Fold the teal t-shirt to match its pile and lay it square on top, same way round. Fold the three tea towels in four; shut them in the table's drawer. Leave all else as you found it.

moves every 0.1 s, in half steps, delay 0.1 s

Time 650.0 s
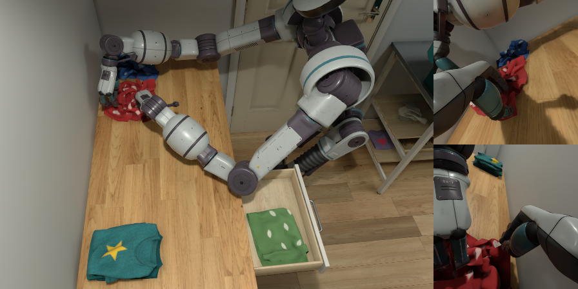C552 R395781525500600500472500404000t520549652i531559654m504561653e497756593 L429798531486596523551527418044t521473653i530409655m506409655e537785435

L516504487t500502501
L516504487t500503501
L516504487t500504501
R500500500 L514504486
L516504487t500506501
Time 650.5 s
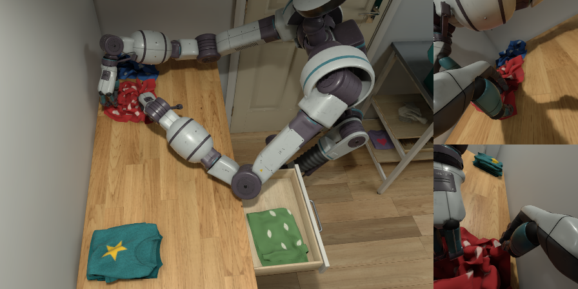C552 R395781525500600500472500404000t520549652i531559654m504561653e497756593 L433798528486596523551527418043t521472653i530409655m506409655e540786431

L516506487
L516506487t500506500
L516506487
L516506487t500507500
L516504487
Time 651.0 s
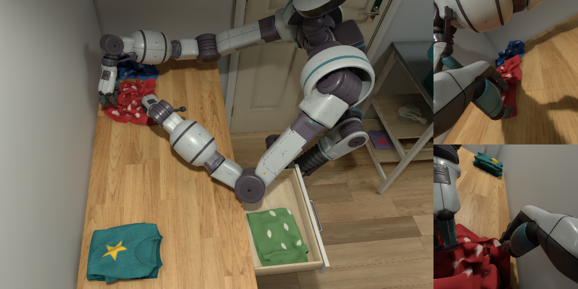C552 R395781525500600500472500404000t520549652i531559654m504561653e497756594 L437798524486596523551527418044t521473653i530409655m506409655e543787428

L513504490
hold
Lt501505501
hold
hold
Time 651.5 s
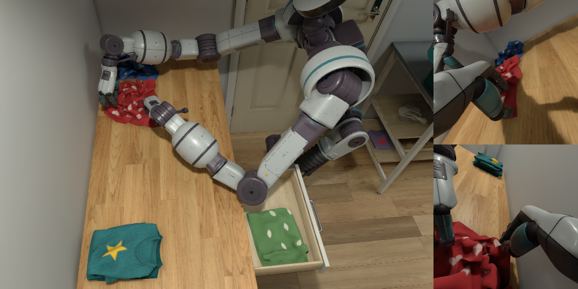C552 R395781525500600500472500404000t520549652i531559654m504561653e497756594 L439798523486596523551527418046t521475653i530409655m506409655e545787426

hold
L500506500498502499500
L502508501493506497500t501504501
L502508504488510493500
L502510504483512492500
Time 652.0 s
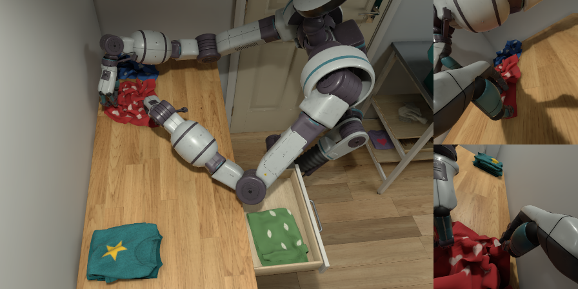C552 R395781525500600500472500404000t520549652i531559654m504561653e497756594 L439798523487597521550525417045t521475653i530409655m506409655e544786426

L501510506482514491500
L501510506482514491500
L501510506482514491500
L502510504483514489500
L500508503485512490500
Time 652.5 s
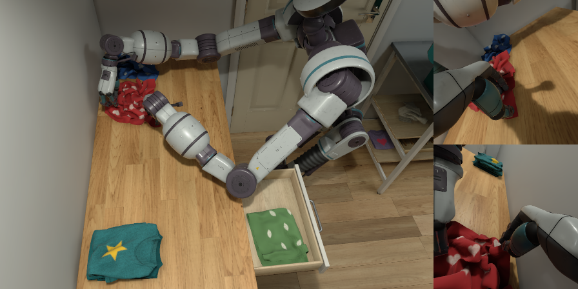C552 R395781525500600500472500404000t520549652i531559654m504561653e497756594 L440800523497600506540506409047t522476654i530409655m506409655e534780428

L500506503489508494500
Lt500502500
Lt500501500
Lt500500499
Lt500499499
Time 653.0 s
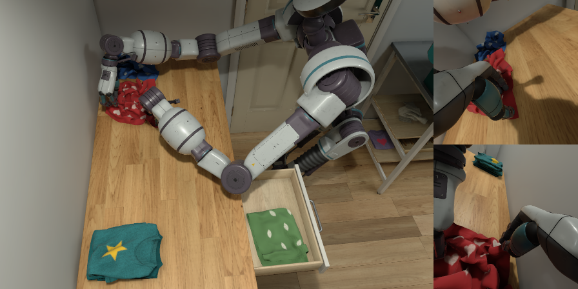C552 R395781525500600500472500404000t520549652i531559654m504561653e497756593 L440800524500600500535499407048t522478654i530409655m506409654e530777430

Lt500498499
L500504500t500498500i500502500
L500506500t500492499i500505499m500502500
Lt501487498i500509498m500504499
Lt501487498i500508498m500505499
Lt500494500i500504500
Lt499500501m500502501
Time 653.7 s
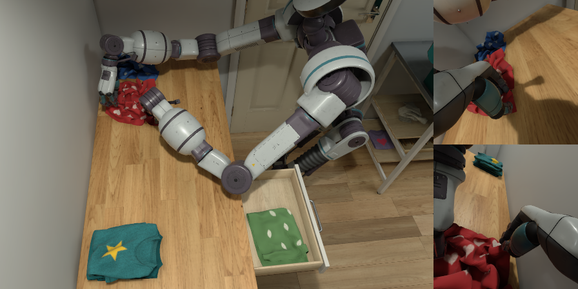C552 R395781525500600500472500404000t520549652i531559654m504561653e497756594 L440801524500600500535500406029t523464651i530418653m506413653e530777430

L500504500t499503501
Lm500502501
hold
Lt500502501
Lt500502501i500499501
Lt500496500i500503500m500503500
Lt501484496i500511498m500507499
Lt503472491i500519494m500511497
Lt503471489i499520493m500512496
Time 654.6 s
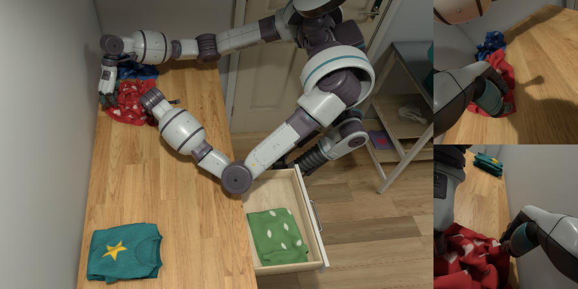C552 R395781525500600500472500404000t520549652i531559654m504561653e497756594 L440800524500600500535500406022t522462652i530421654m506418654e530777430

Lt502480492i499514495m500509497
L500504500t502484494i499513496m500506499
Lt503483494i500515495m500504500
L499506502t503482493i500516495m501505500
Lt503480492i500518493m501505499
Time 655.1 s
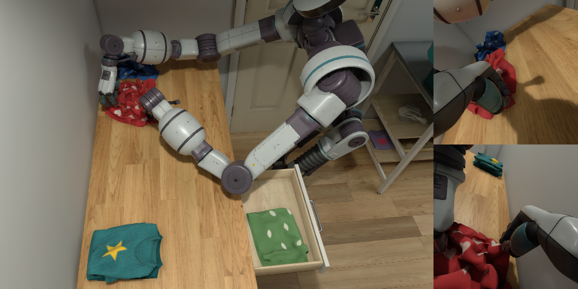C552 R395781525500600500472500404000t520549652i531559654m504561653e497756594 L440801524500600500535500407000t522448648i529429652m506430650e530777430

Li500519493m500506499
L500506500t503479491i500519493
Lt503478491i500520493m500505499
Lt503477490i499521492m500504499
Lt503477490m501504499
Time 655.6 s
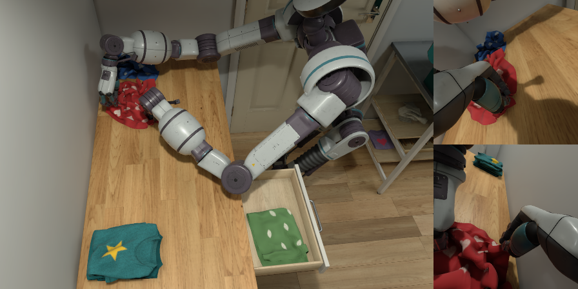C552 R395781525500600500472500404000t520549652i531559654m504561653e497756594 L440801524500600500536500407000t523447650i530430654m506435651e530777430

Lt503477490i498522491m500503499
hold
L498506499t504476489m500503499
Li502523490
hold
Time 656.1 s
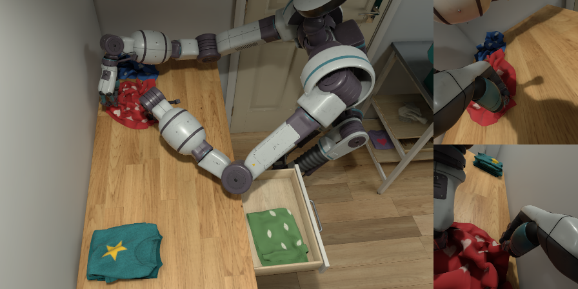C552 R395781525500600500472500404000t520549652i531559654m504561653e497756594 L440800524501600500535500406000t519446650i527430654m506438650e530777430

Li500523490m500503499
Li495515493m500505498
hold
Li494512494
Li498516493
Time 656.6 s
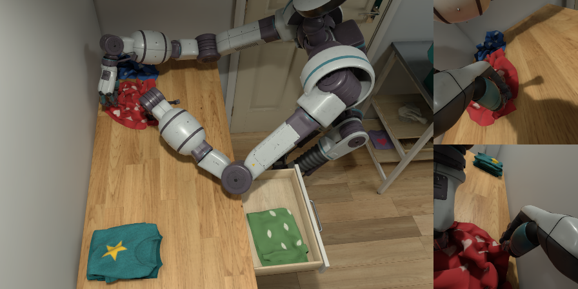C552 R395781525500600500472500404000t520549652i531559654m504561653e497756594 L440801524501600500536500407000t519440648i531438652m505436651e530777430

Li499516492
Lt506482492
L502494501t504483492i493509495m501506498
L504478501500502500500
L504468501i495510495m501507497
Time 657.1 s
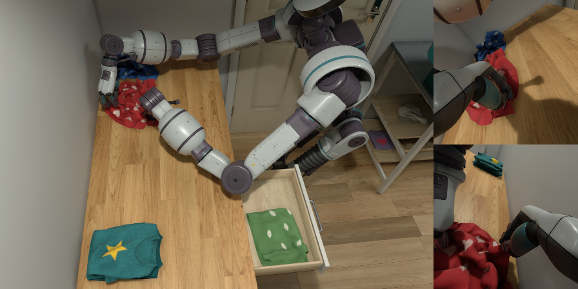C552 R395781525500600500472500404000t520549652i531559654m504561653e497756594 L440801523501600500536499407000t521437647i534442651m505436652e530777430

Li498515493
L502494501t507484492m502509496
Li496513493
Li495512494
Lt505484492m501509496
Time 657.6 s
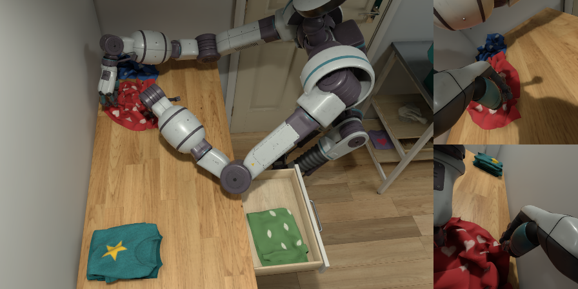C552 R395781525500600500472500404000t520549652i531559654m504561653e497756594 L441796524500600500535500406000t520436647i534442651m505435652e529775430

Lt504489494i497510495m501507497
Lt506495497i502507497m502506498
Lt505499499i502503499m501504499
L501498498500504500500t502508502i501496502m500497501
L503496497500506500500t500525504i502482504m499487502
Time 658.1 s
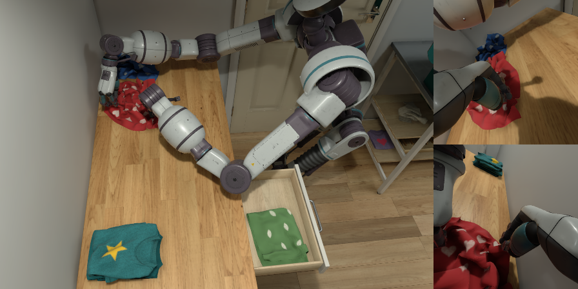C552 R395781525500600500472500404000t520549652i531559654m504561653e497756594 L441796524500600500535500406000t519437647i532441652m505434653e529775430

L503494497502508501500t500533505i503468505m499478503
L501496498502508501500t499540505i502465506m499475503
L501494498502508501500t500523502i500480501m501483501
L503494497501510498500t501511501i498493499
L503494497501510498500t502503501i498499498m501498499
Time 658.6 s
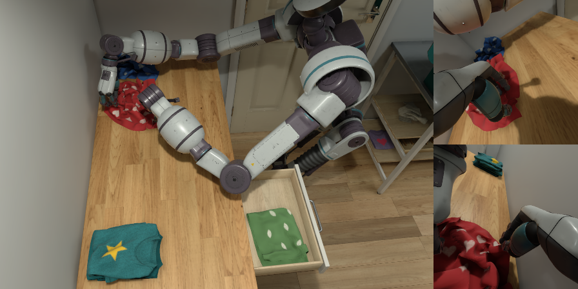C552 R395781525500600500472500404000t520549652i531559654m504561653e497756594 L441795523500600501528501404046t518475651i534408657m504409656e528775429

L503494497500508500500i498500499m501500499
L501494498502508501500
L503494497502508501500t501499500
L503496497501508498500i499501499
L503494497500508500500
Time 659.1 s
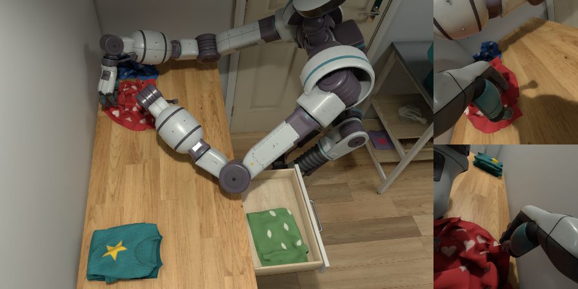C552 R395781525500600500472500404000t520549652i531559654m504561653e497756594 L442794523500600502521502402050t519478652i531407656m505407655e528774429

L501494498502510501500t502499501i499501499m501501499
L501496498502510501500
L501508498
L501520498
L503530500
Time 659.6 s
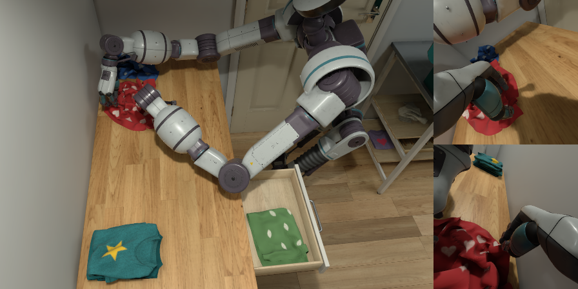C552 R395781525500600500472500404000t520549652i531559654m504561653e497756594 L442793522499600503514503401048t521476653i530408654m506408654e527773429

L500528500
L499520502
hold
hold
hold
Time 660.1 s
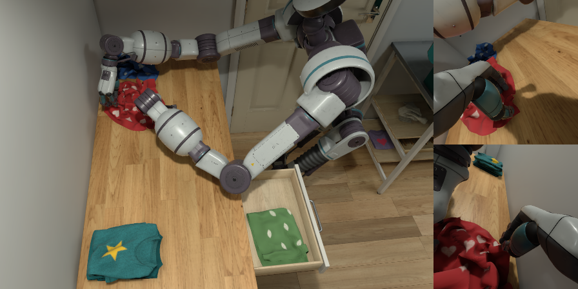C552 R395781525500600500472500404000t520549652i531559654m504561653e497756594 L442799522499600503514503401048t522476653i530408654m506408654e528775429

hold
L501502498
L500506500
L500506500
L500506500
L500506500
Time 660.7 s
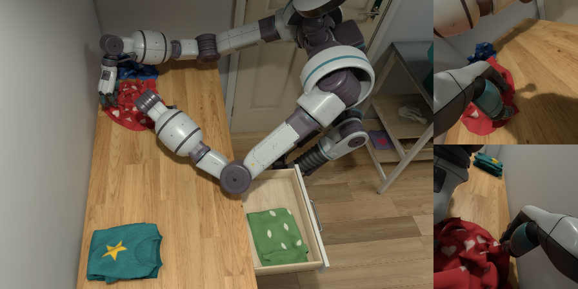C552 R395781525500600500472500404000t520549652i531559654m504561653e497756594 L443799522499600503514503401048t522476653i530408654m506408654e529775429

L500506500
L500506500
hold
L500506500
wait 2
Lt499500500
L500506500498500499500
hold
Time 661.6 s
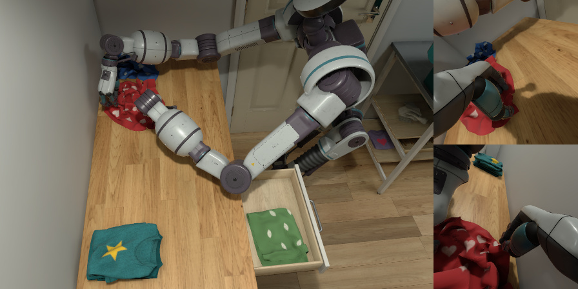C552 R395781525500600500472500404000t520549652i531559654m504561653e497756594 L442800522499600502514502401048t522476653i530408654m506408654e529775430

hold
L500504500
Lt500501500
hold
hold
L499504502500500500500t500502501
L499504502498500499500
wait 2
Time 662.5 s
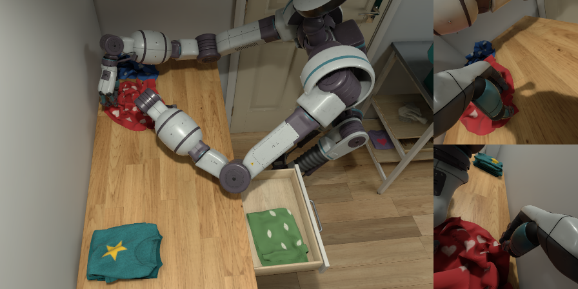C552 R395781525500600500472500404000t520549652i531559654m504561653e497756594 L443800522500600500514500401048t521476653i530408654m506408654e528774430

L500504500500500500500
hold
Lm499499501
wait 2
Lt500496500i500503500m500502500
Lt500494499i500505500m500505500
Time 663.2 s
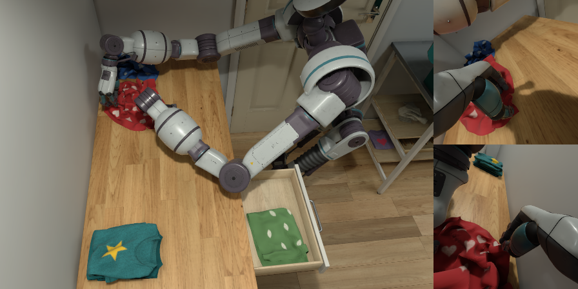C552 R395781525500600500472500404000t520549652i531559654m504561653e497756594 L443800522500600499514499401048t521476654i530408654m506408654e528774430

hold
Lt500494500i500504500m500505500
L500504500i500504500m500505500
Lt500497500i500504500m500505500
Lt500495500i500504500m500505500
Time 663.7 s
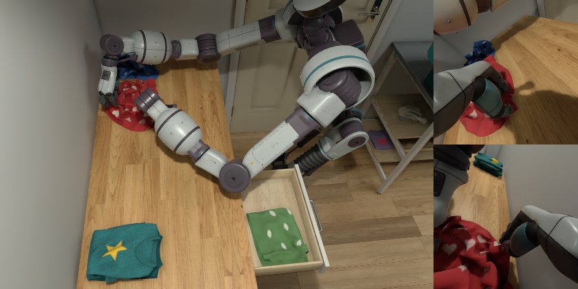C552 R395781525500600500472500404000t520549652i531559654m504561653e497756594 L443800522500600499514499401036t521471654i530415654m506414654e528774430

Lt501494500i500505500m500505500
Lm500505500
Lt500494500i500505500m500505500
Lt500494499i500505500m500505500
Lt500493499i500505500m500505500
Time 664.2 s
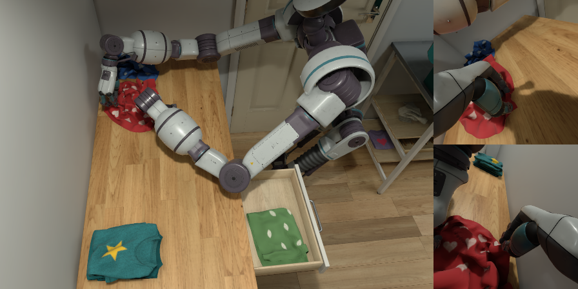C552 R395781525500600500472500404000t520549652i531559654m504561653e497756594 L443800522500600499514499401024t521466654i530421655m506422654e528774430

L499504502t500494500i500505500m500505500
Li500505500m500505500
Lt500495500i500505500m500505500
Lt500493500i500506500m500505500
Lt500492500i500506500m500505500
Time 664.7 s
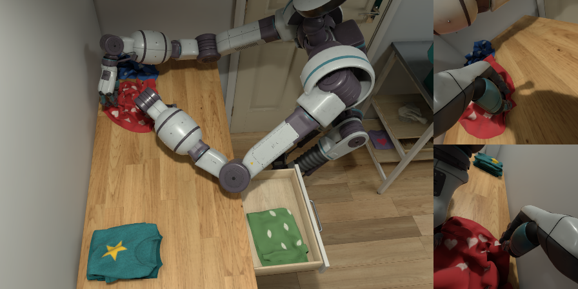C552 R395781525500600500472500404000t520549652i531559654m504561653e497756594 L443800522500600499514499401012t521461654i530428655m505429655e528774430

Lt501497499i500507499m500506500
L500504500i500508499m500506500
Li500507499m500506500
Lt501490498i499504498m501502499
Lt502476493i499511494m501505496
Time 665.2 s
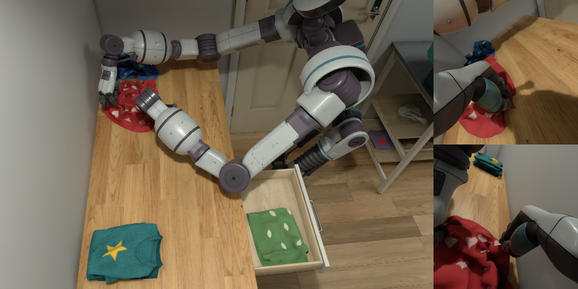C552 R395781525500600500472500404000t520549652i531559654m504561653e497756594 L443800522500600500514499401002t522458654i530436655m505436655e528774430

Lt503464486i499519490m501509494
Lt504461483i499523488m501511494
L499504502t505465484
hold
hold
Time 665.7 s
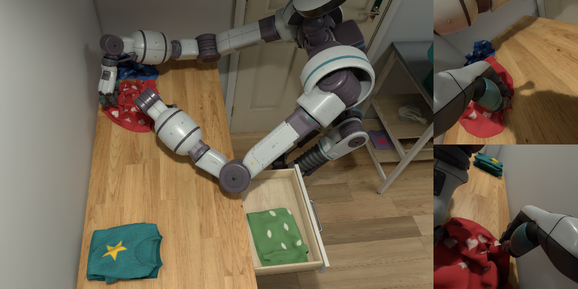C552 R395781525500600500472500404000t520549652i531559654m504561653e497756593 L443800522500600500514500401000t521452653i528433655m506441652e528774430

hold
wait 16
R500498500 L502494501
R500494500 L504482501500498500500
R500492500 L504474501
R501492498 L504470501500498500500
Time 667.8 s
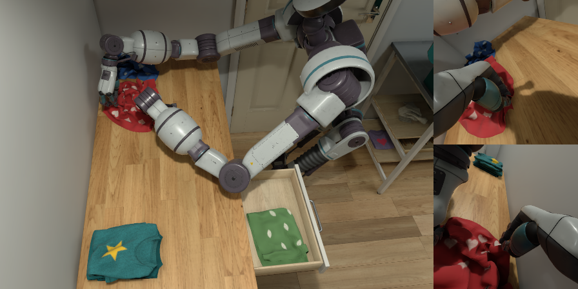C552 R395781525500600500472500404000t520549652i531559654m504561653e497756594 L443799522500600500514500401000t521452653i529433655m507442651e528774430

R501492498 L503470500500498500500
R501490498 L506468499500496500500
R504484495500498500500 L514460501
R508476493500494500500 L526452503500496500500
R509472492500494500500 L533444504
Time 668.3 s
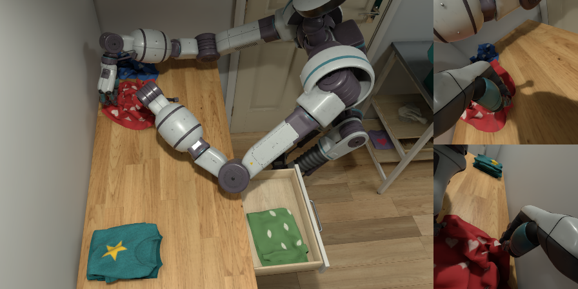C552 R396778524500600500473500404000t520549652i531559654m504561653e497755594 L445790522500600500517500401000t521452653i529433655m507442651e527772428

R509472492500494500500 L534444502500496500500
R509472492500494500500 L532442505
R509470492498494499500 L532442505501498498500
R509460495496494499500 L532440508504498498500
R510446498492494501500 L530436511507498501500
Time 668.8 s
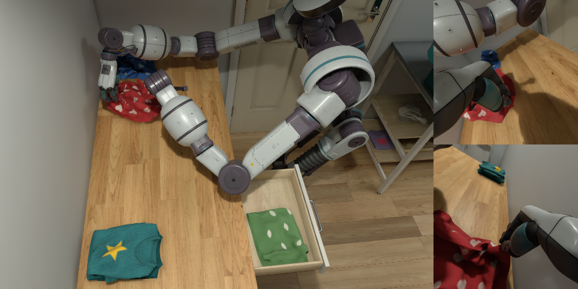C552 R398771522500600500478500402000t520549652i531559654m504561653e495752593 L453776523500600500520500402000t521452653i529433655m507442652e526769426

R512438502490494502500 L528434513509500502500
R512440502490496502500 L528432513509502502500
R513440500492496501500 L530434511510500500500
R511440499492494501500 L527434511510500500500
R511440499490494500500 L528434513510500500500
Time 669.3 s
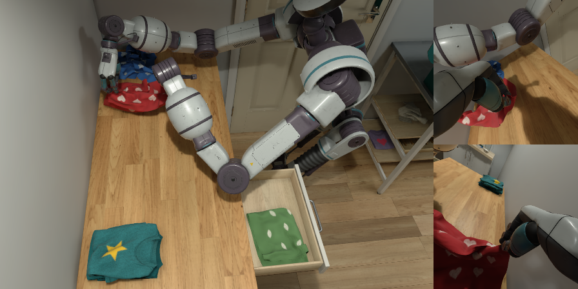C552 R401756522498600492483492402000t520549652i531559654m504561653e494750594 L460759527498600507520507402000t521452653i529433655m507442652e524767425

R511442499489496501500 L527438511509500502500
R507462501 L519460508507500501500
hold
hold
hold
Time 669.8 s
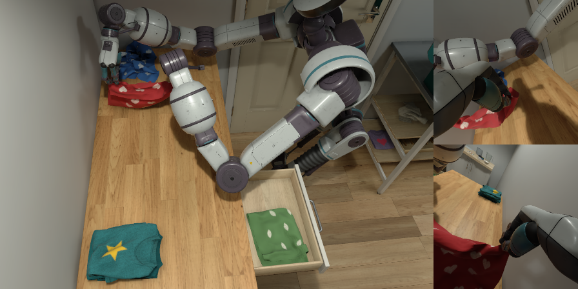C552 R403745521498599486486486402000t520549652i531559654m504561653e493748595 L466747529497599514520514403000t521452653i529433655m507442652e523765425

hold
hold
hold
R502500501
hold
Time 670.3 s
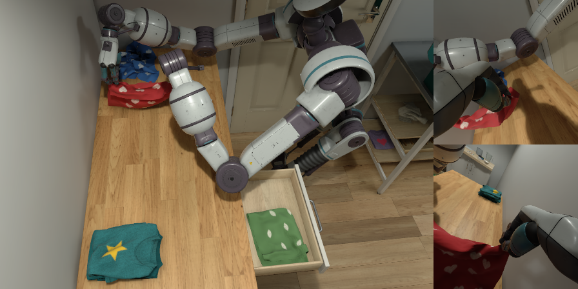C552 R403745521498599486486486402000t520549652i531559654m504561653e493748595 L465747529497599514520514403000t521452653i529433655m507442652e523765425

hold
hold
hold
hold
hold
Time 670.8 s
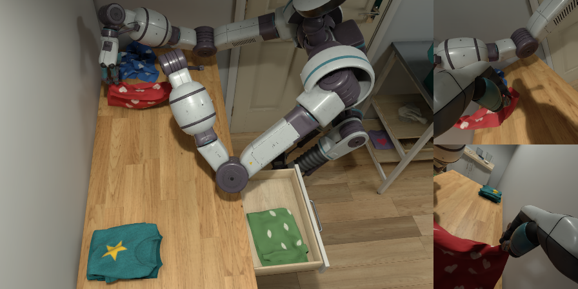C552 R403745521498599486486486402000t520549652i531559654m504561653e493748595 L465747529497599514520514403000t521452653i529433655m507442652e523765425

hold
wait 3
R503474518497498500500 L509474518504500501500
R508450538493498502500 L517448537506502502500
R511432550490500502500 L524432547509502502500
R514438553489500501500 L525434548509500502500
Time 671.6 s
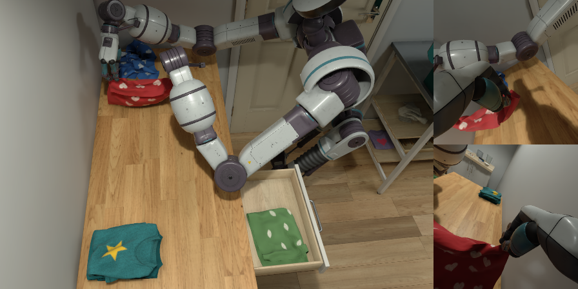C552 R404740524497599484487484402000t520549652i531559654m504561653e493747597 L467742532497599516520517403000t521452653i529433655m507442652e521764427

R511436550489500501500 L525436546510500503500
R509438546490500500500 L522436543510502503500
R509438546492500501500 L522436543512502502500
R511438547492500501500 L522436546510502500500
R510436549490500500500 L524436547509500502500
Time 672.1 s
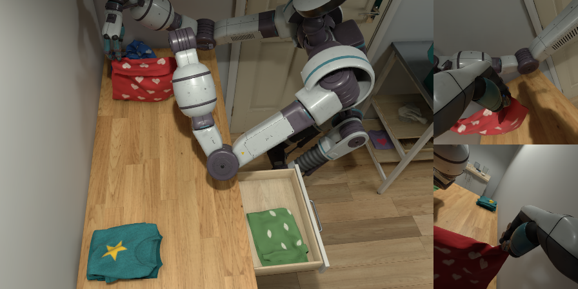C552 R406724537496597475487475404000t520549652i531559654m504561653e493744604 L473725544495597524518525405000t521452653i529433655m507442652e513759436

R511436550490500500500 L522438546509500502500
R514442547490500502500 L522440543512500502500
R515446543490500502500 L520446539512502502500
R515448543492500501500 L520448536512502502500
R513448544490500500500 L520448536510502503500e478460505
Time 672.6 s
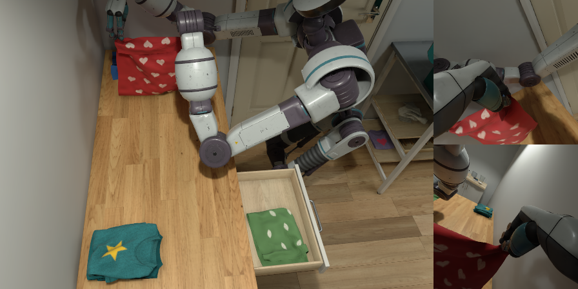C552 R410708548494594467487466407000t520549652i531559654m504561653e493740610 L478710556494594532517533407000t521452653i529433655m507442652e507753445

R515448543490498500500 L520448539510500503500e479454501
R515448543492498501500 L521448538510500500500e479448494
R515446543490500502500e503478531 L520448539510502500500e480450497
R515450545490500502500e508476550 L518448538512502502500e480454502
R515448545490500500500e508474547 L520448539512502502500e481450498
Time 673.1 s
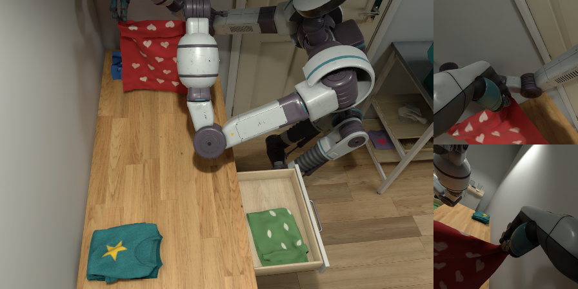C552 R413695559494591459488459410000t520549652i531559654m504561653e493735616 L483696566493591540516541410000t521452653i529433655m507442652e501742446

R515452543490500500500 L520452536510500500500e484452497
R510468526 L511468522506500502500e490468500
L505490507
hold
hold
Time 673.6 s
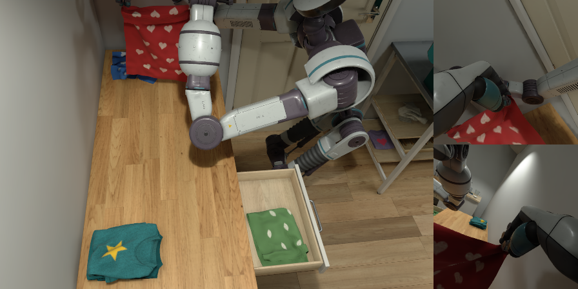C552 R416685567493588454488453412000t520549652i531559654m504561653e494731623 L487687573491589545515546413000t521452653i529433655m507442652e498733447

L500500500501500498500
hold
hold
hold
hold
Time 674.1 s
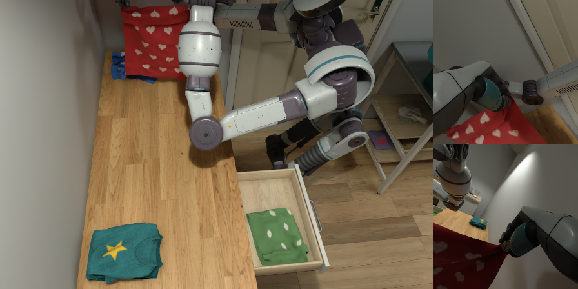C552 R416685567494588454488453412000t520549652i531559654m504561653e494731623 L487687573492588546515547413000t521452653i529433655m507442652e498733447

hold
hold
R503512484503500500500 L501512486497500500500
R504524467506500499500 L504524470496500499500
R504534457506500499500 L504532460494500498500
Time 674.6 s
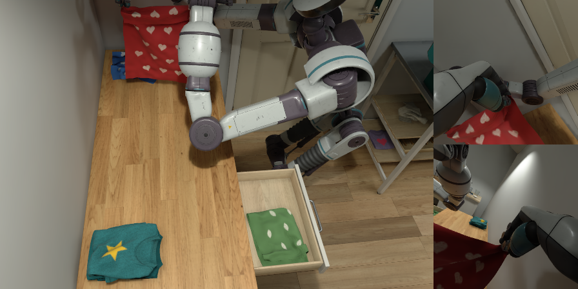C552 R416686566493589454488454412000t520549652i531559654m504561653e494731623 L487688573492589546515546413000t521452653i529433655m507442652e498733446

R504532457506502499500 L505532458494500498500
R504534460506502499500 L506532461494500498500
R506532461506500499500 L504532463494500498500
R504534457506500499500 L505534458493500499500
R505536453507500498500 L504536454493500499500
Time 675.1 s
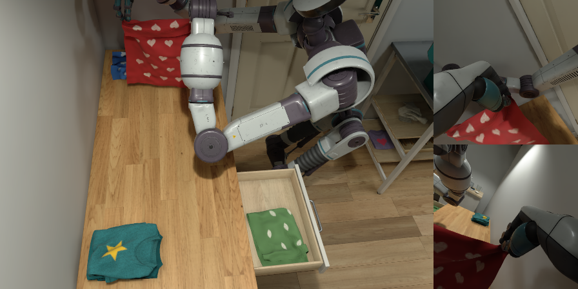C552 R417695556494591459487459410000t520549652i531559654m504561653e495737619 L488696562493591541516542411000t521452653i529433655m507442652e503738437

R506538448507500498500 L505538453491500498500
R506538448506500499500 L505540453493500497500
R505540450506500499500 L505538453494500498500
R505540450506500499500 L505540453493500499500
R505546445508500499500 L506544448491500498500
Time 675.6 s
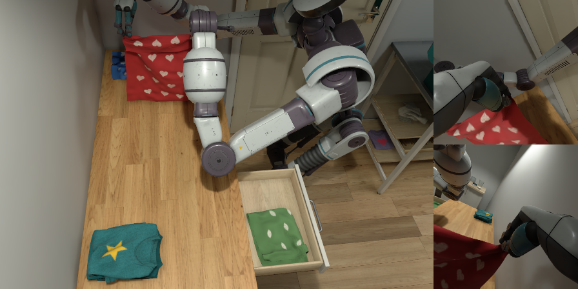C552 R419705543495593464486464408000t520549652i531559654m504561653e495742615 L489706550494593536516537408000t521452653i529433655m507442652e509743426

R506552438508500499500 L506552441490500497500
R506556435508500499500 L507556437490500497500
R507556434508500499500 L505556437488500498500
R507556434511500499500 L506558438488502498500
R506558435511500499500 L508558439488502498500
